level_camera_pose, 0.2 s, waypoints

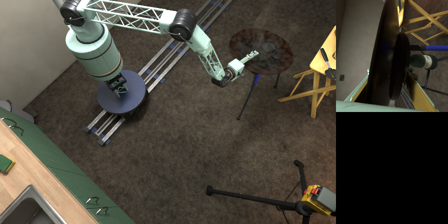R 488 1243 953, 77 16 62, -12 99 -10, 51. Base. Camera 1981, -9 91 40, 100 10 0
R622811488577516562488599490051 B500500500

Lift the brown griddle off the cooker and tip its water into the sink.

R623812489577516562488599490052
